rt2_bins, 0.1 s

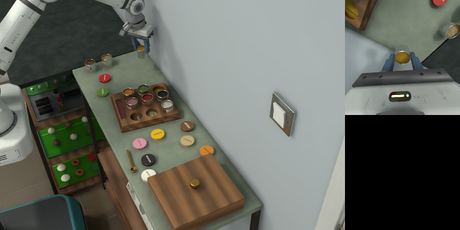R 671 237 112, 10 8 -99, -68 73 0, 43. Base. Camera 319 -1281 1186, 22 70 -68, 94 -33 -4

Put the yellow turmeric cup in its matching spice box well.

0 129 108 128 128 128 128 180 128 128 128
